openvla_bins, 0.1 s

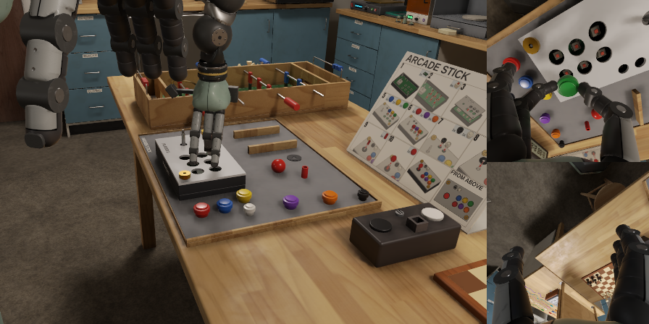R -94 -56 317, -2 90 43, 23 -42 88, 126, tips 0 -75 145, 23 74 147, 0 74 147, -23 74 147. L -67 -39 978, -3 90 44, 15 -43 89, 27, tips 0 23 145, 23 -78 145, 0 -22 146, -23 -88 141. Base. Camera 507, 2 -90 -44

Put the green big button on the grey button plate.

128 128 128 128 128 128 255 128 128 128 128 128 128 128 128 128 128 128 128 128 129 129 128 128 128 25 128 128 128 128 128 128 128 128 128 128 128 128 128 128 128
